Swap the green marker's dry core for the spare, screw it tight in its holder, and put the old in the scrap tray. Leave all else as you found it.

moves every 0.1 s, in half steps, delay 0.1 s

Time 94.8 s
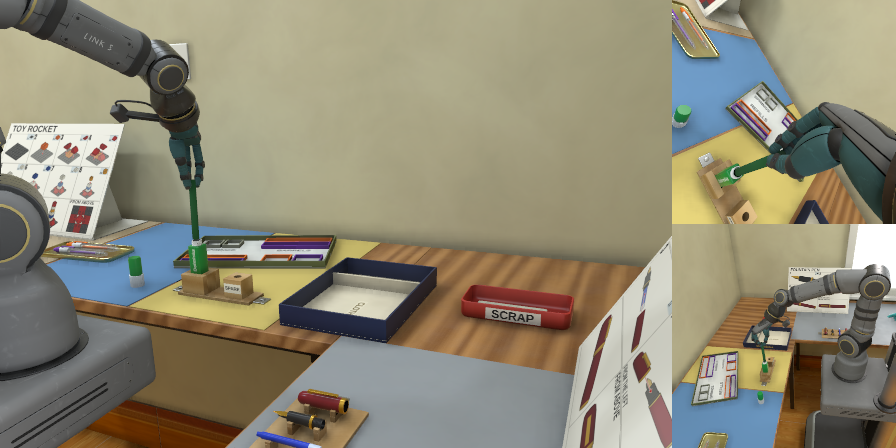C514 R436544501500600500510500599003t513531604i518543605m503548605e393474414

R501512502
R500510500
hold
hold
hold
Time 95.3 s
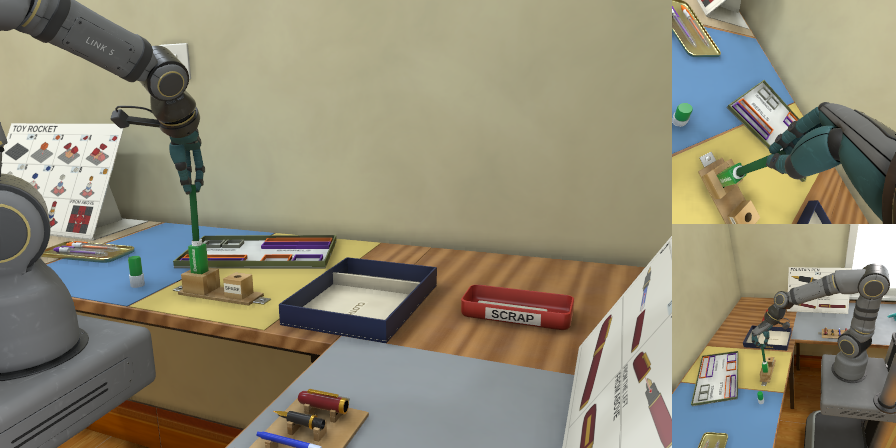C514 R436546501500600500510500599003t513531604i518543605m503548605e394474415

R502522499
R502546499
R500568500
R500576500
R499574498
R499568498
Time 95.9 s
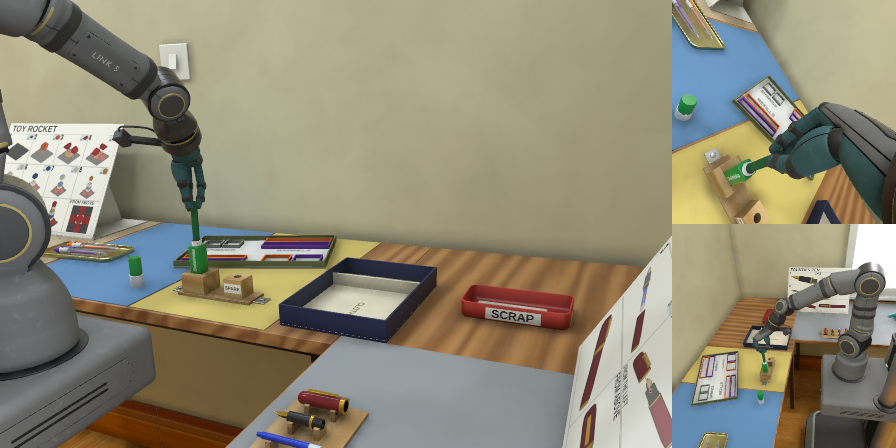C514 R436555501500600500510500599003t513531604i518543605m503548605e398474417

R499554498
R500538500t500504499i500498500
R500522500t500501500i500499500m500499500
R500510500500498500500t500499500i500501500m500501500
Rt500499500m500502500
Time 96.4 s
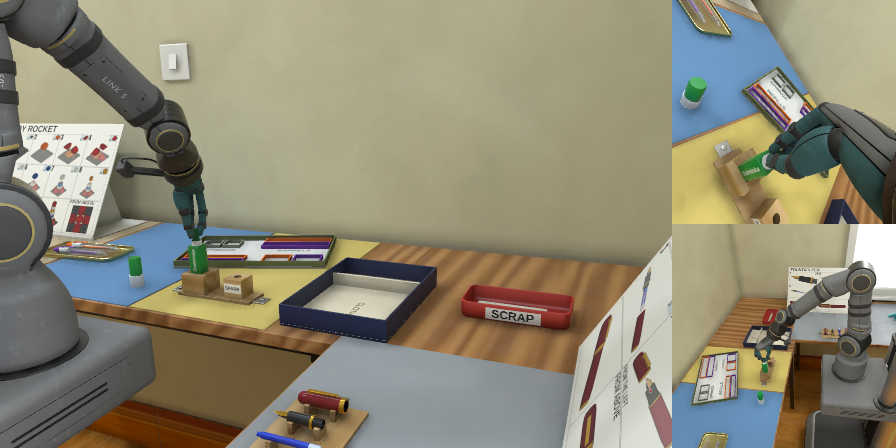C514 R436566501500600500510500599003t513530605i518543606m503548605e404474420

Rt500498500i500503500m500502500
R503500500500498500500t500498500i500503500m500503500
Rt500495500i500508500m500505500
Rt500490500i500514500m500510500
Rt500492500m500507500
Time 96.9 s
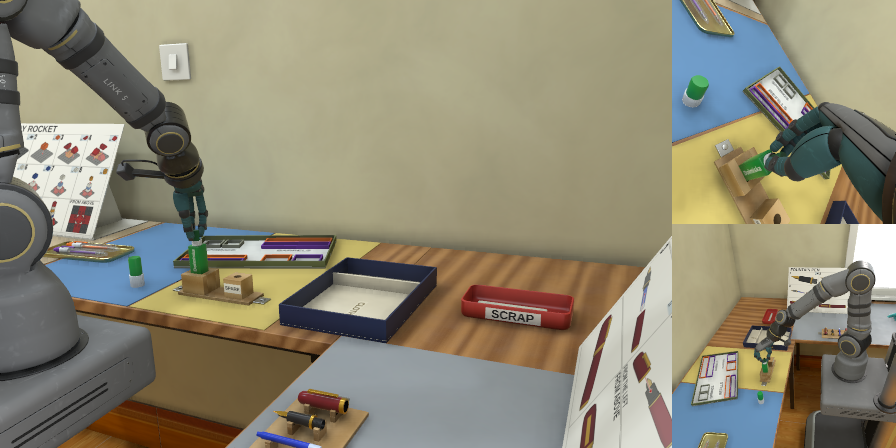C514 R436566501500600500509500600010t513527605i518548605m503552605e404474420

hold
hold
hold
R493470505500490500500t500496500i500503500m501504500
R481448508500474500500i500504500
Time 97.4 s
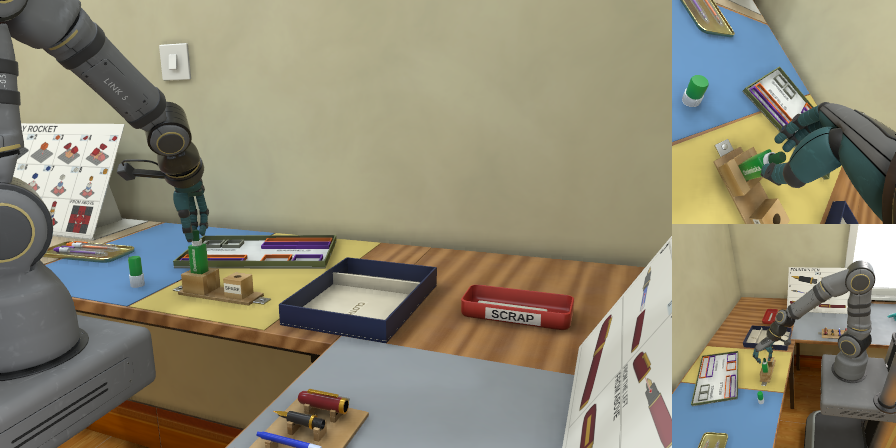C514 R436566501500600500509500600028t513519605i518560605m503559605e404474420

R460446519500440500500
R438468527500408500500
R424486535498386501500
R417496539500376503500
R415500539500374503500
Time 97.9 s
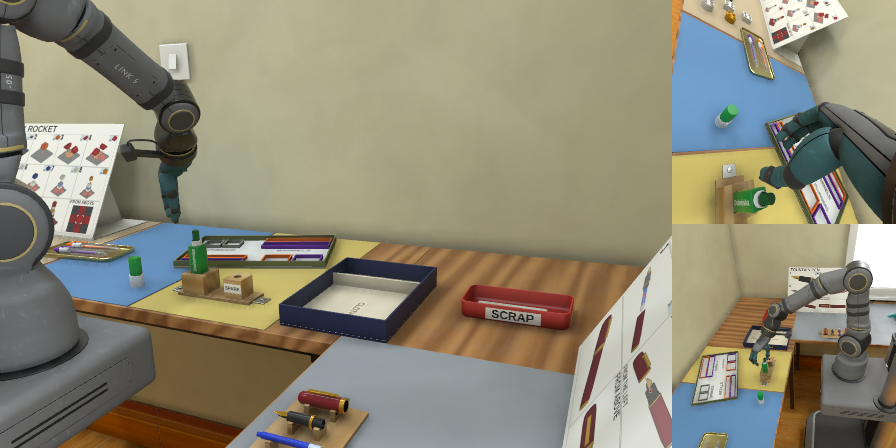C514 R425559506501600500458501591035t513516605i518563605m504563606e406474421

R416506538501374502500e587534578
R418526537501376502500
R424548535501386502500
R445570527501416502500
R467578516501450502500
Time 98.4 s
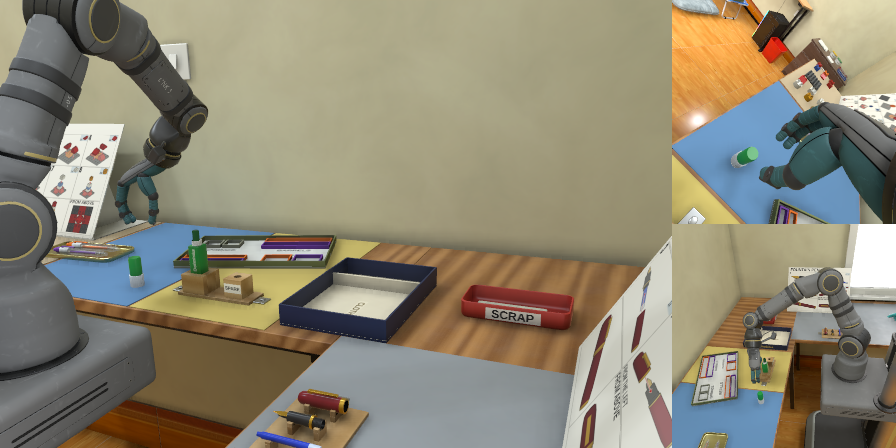C514 R408563513500600500403500526035t513516605i518564605m504563606e423481438

R486558505
R496532501
hold
hold
hold
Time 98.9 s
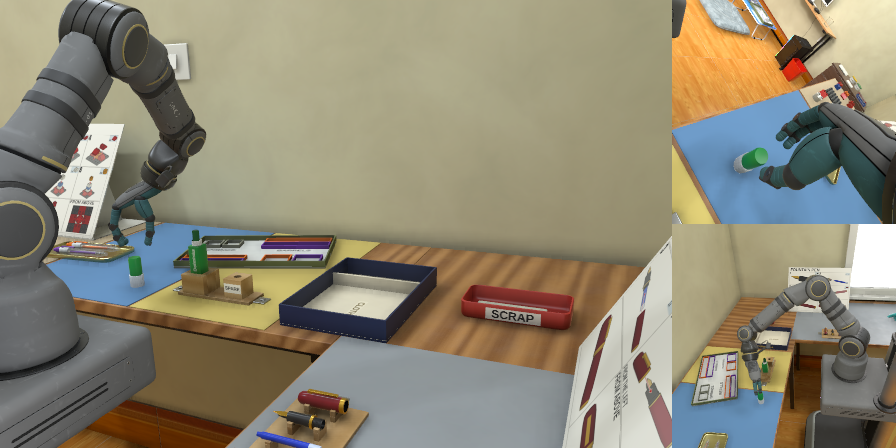C514 R405573514500600500401500511035t513516605i518564605m504563606e428488446

hold
R496524498i500499500
R492548496
R492574496
R496580498t500504500i500497500m500497500
R499570498t500506500i500495500m500494500
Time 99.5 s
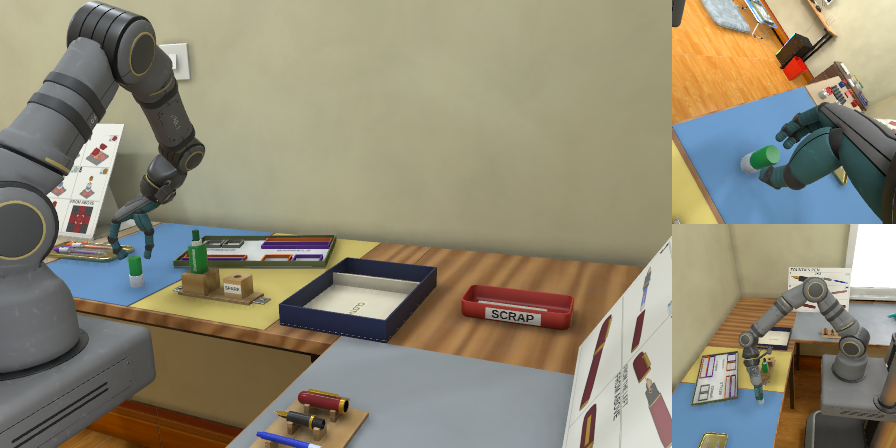C514 R404580514500600500401500512035t513515605i518563605m504563606e429490448

R500552500i500495500
R500530500t500505500i500494500m500494500
R500514500500498500500t500505500i500494500m500494500
Rt500505500i500494500m500494500
Rt500499500i499500500m500494500
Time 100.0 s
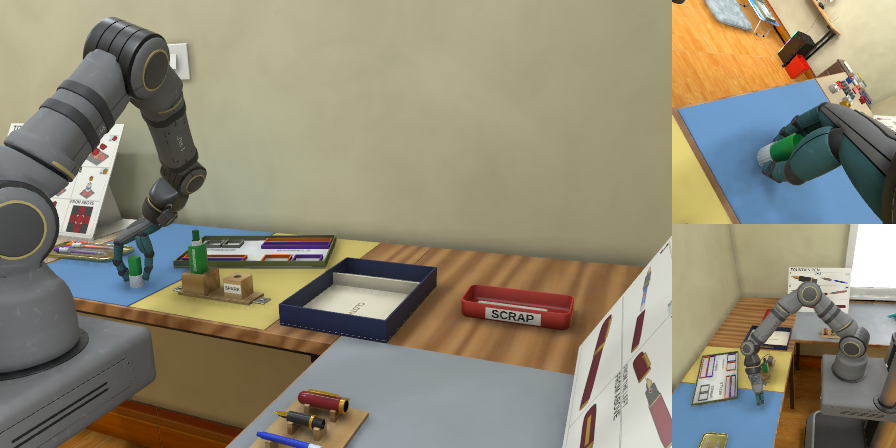C514 R404589514500600500401500511020t513522605i518556606m504554606e432494452

R503500500500498500500t500502499i499497499m500499499
Rt500508498i499493498m500498499
Rt501514496i500491497m500498498
Rt501512497i500492498
R500500500m500497499
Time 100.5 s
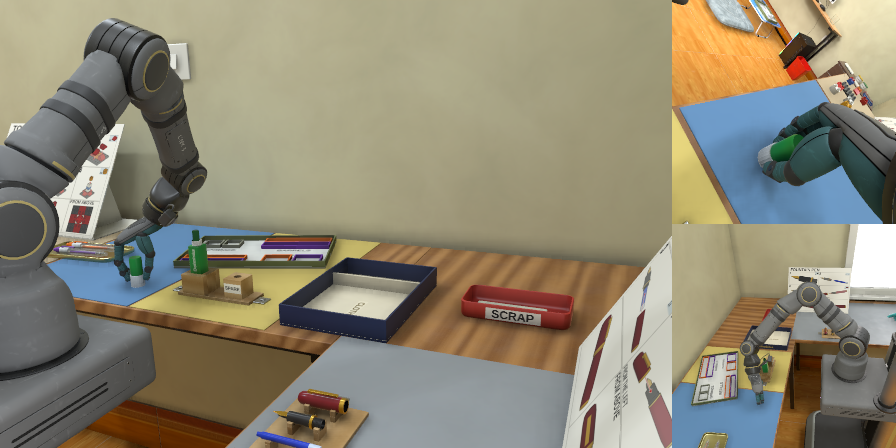C514 R404589514500600500401500510018t513522604i518554605m504553605e432495452

hold
R500482500t501512497i499492498
R500448500
R502408499500486500500i499491497m500496498
R502376499500462500500
R509366496500430500500t501513496i500490497
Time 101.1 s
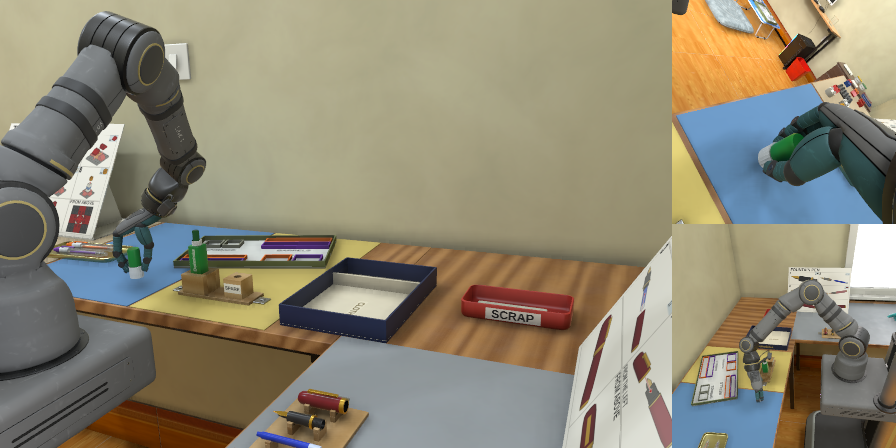C514 R404583514500600500400500509018t513523604i518554606m503553605e431492450

R525372490499402498500t501515496
R554396479499384498500
R586432466499376498500i499490497
R615466455497376500500
R632488447497376500500
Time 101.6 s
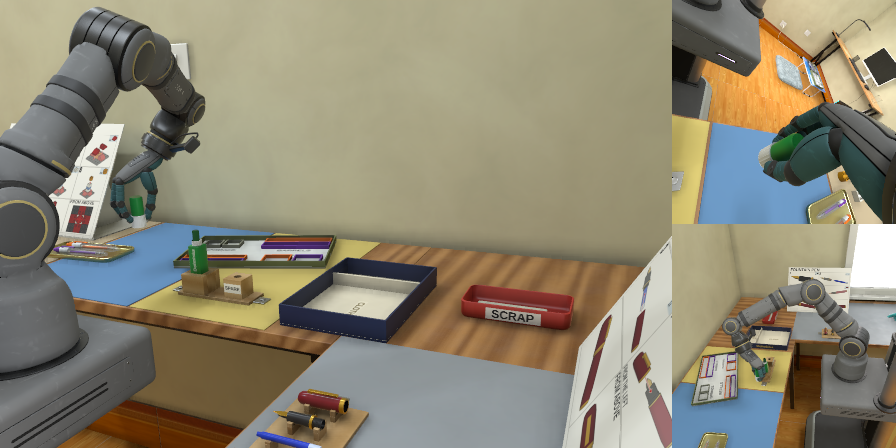C514 R411559511500600501415501447018t512523604i518554605m503553605e429492452

R630498449497388500500
R613500456497404500500
R582502466497430500500
R548500481
hold
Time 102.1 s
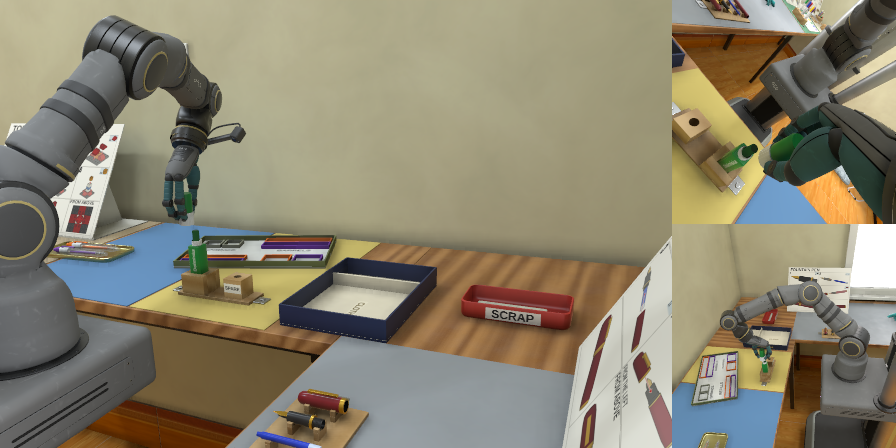C514 R434558502499600501473501404018t512523604i518554605m503553605e432494452

R508500497499494498500
hold
hold
R502508499
R502516499
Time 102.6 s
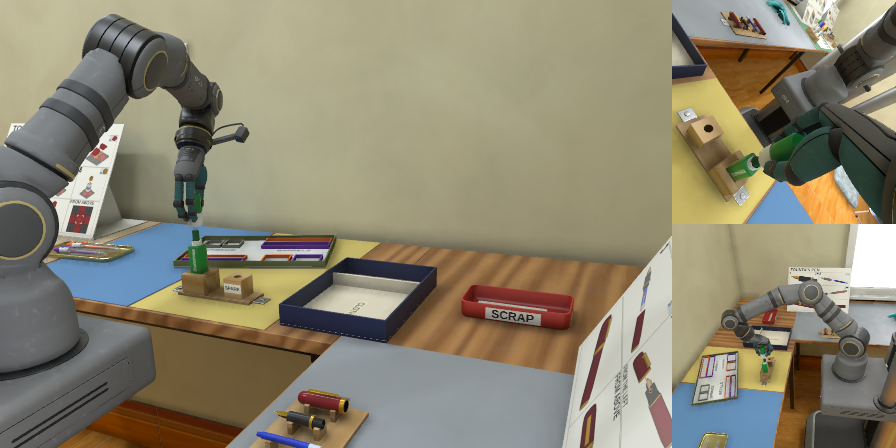C514 R437558501500600500481500402018t512523604i518554605m503553605e432494452

R502530499
R502536499
R502534499
R502526499
R502518499
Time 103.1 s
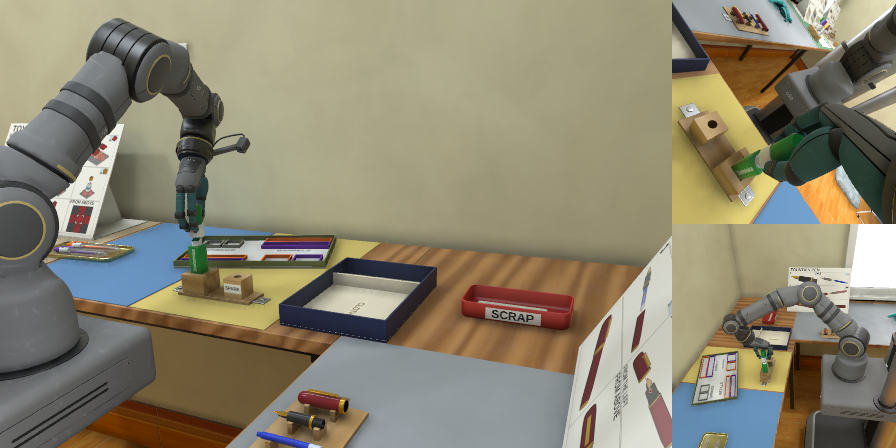C514 R437563501500600500481500402018t512523604i518554605m503553605e433495452

R500514500
hold
hold
hold
R502504499500546500500
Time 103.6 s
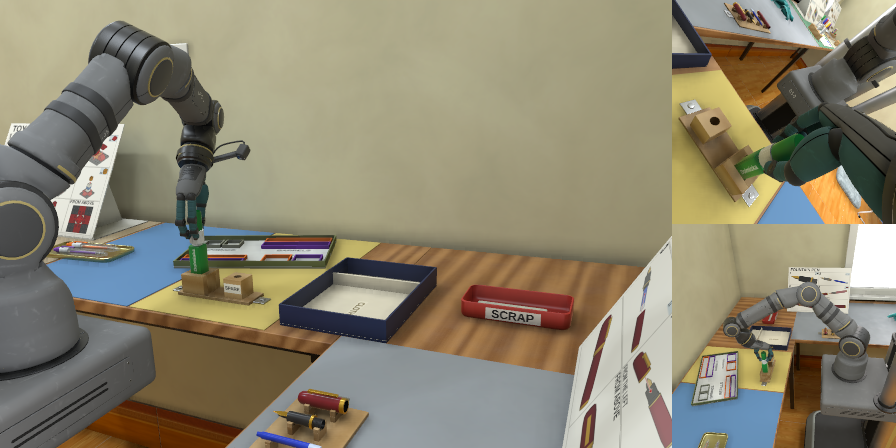C514 R437566501500600500481500402017t512523604i518554605m503552605e434496453

R502504499500592500500
R502504499500630500500t503514496
R501502502501642502500
R501502502501646502500
R501502502501648502500
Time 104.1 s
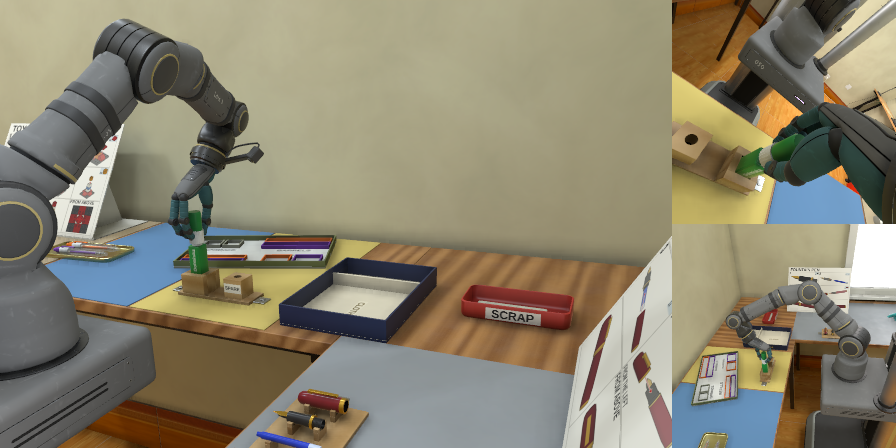C514 R437566501501600500430501428017t512523604i518554605m503553605e437495449

R501502502500648503500
R501502502500650503500
R501502502500648503500
R501502502500648500500
R503504500500648500500
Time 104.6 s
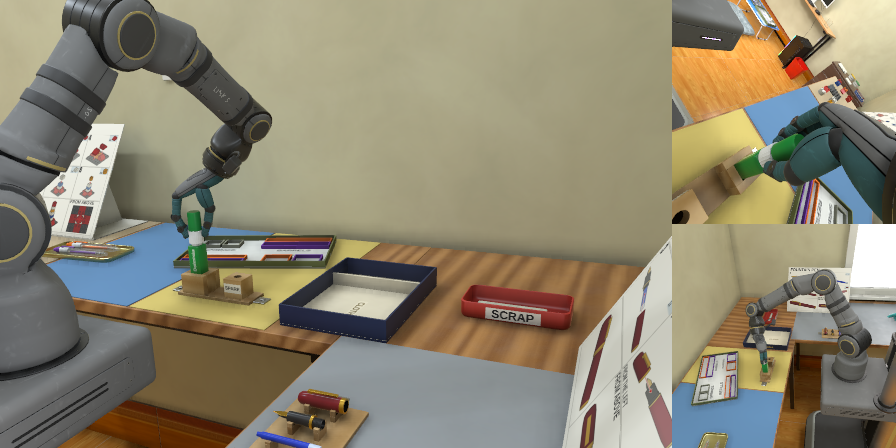C514 R437566501500600500403500523018t512523604i518554605m503552605e433484435

R503504500500648500500
R503504500501648502500
R504504499500646500500
R503504498500630500500
R503504498500612500500
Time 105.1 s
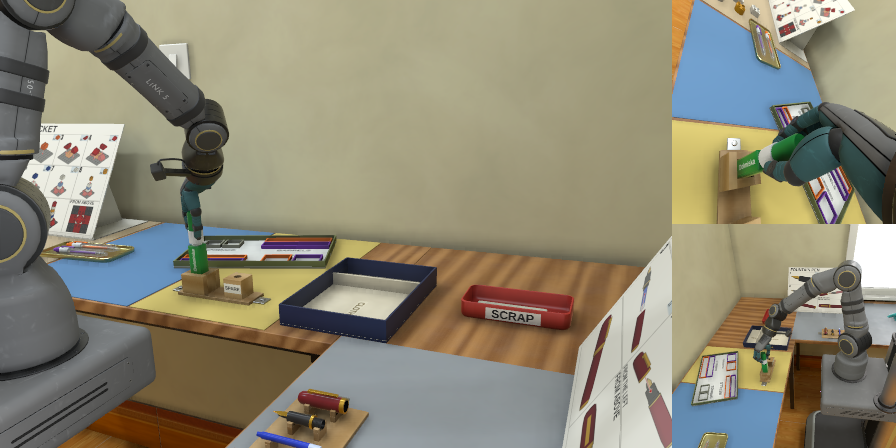C514 R437566501500600500470500595018t512523604i518554605m503552605e413475423

R502502499502598499500e434496486
R501500502502590499500
R501500502502588499500
R501500502502584499500
R501502502502590499500
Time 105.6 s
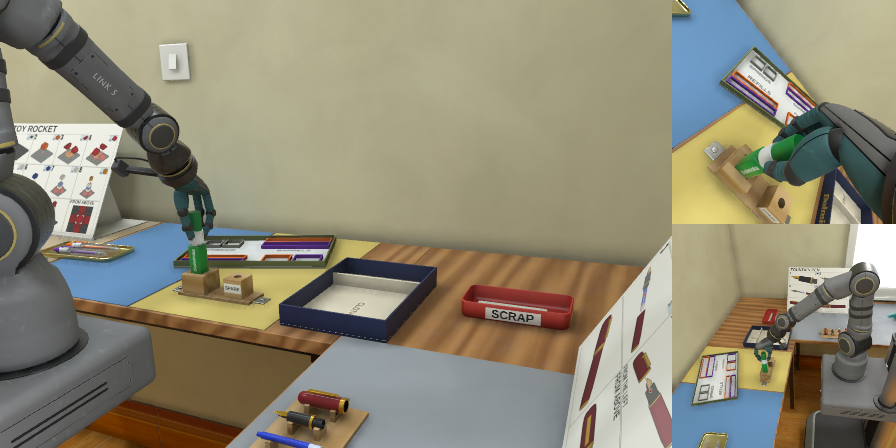C514 R437566501500600500541500591018t512523604i518554605m503552605e397474421

R503504500500608500500e317586581
R503504500500626500500
R504506499500640500500
R502504499500646500500
R502504499500646500500
